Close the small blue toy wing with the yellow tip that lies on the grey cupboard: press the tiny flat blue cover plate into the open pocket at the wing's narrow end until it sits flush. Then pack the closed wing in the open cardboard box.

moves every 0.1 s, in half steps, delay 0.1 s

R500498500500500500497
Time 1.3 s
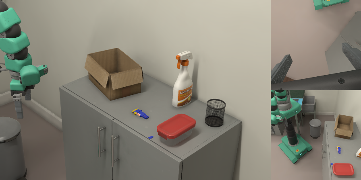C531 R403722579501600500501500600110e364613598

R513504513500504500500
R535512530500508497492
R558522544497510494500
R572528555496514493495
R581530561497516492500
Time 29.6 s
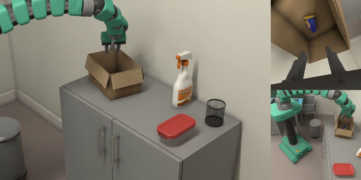C531 R474736731491588546402500480042e428658677

hold
hold
hold
hold
hold
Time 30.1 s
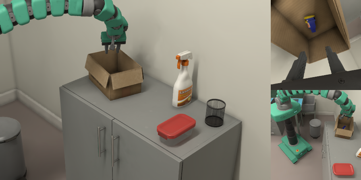C531 R474736731491588546402500480042e428658677

done
